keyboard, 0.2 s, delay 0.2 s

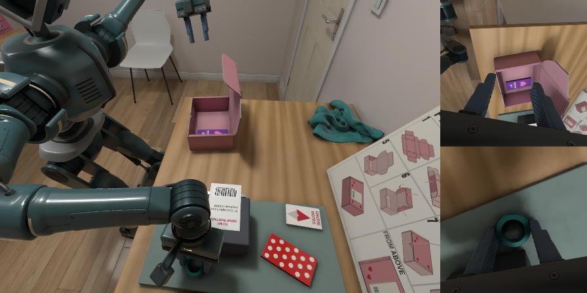R -65 511 118, -5 98 -18, -97 -1 24, 45. L -83 295 802, 14 93 -34, 93 -24 -28, 48. Base. Camera 539, -1 74 67, 100 2 0

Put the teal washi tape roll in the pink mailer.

R> r11 s3 x4
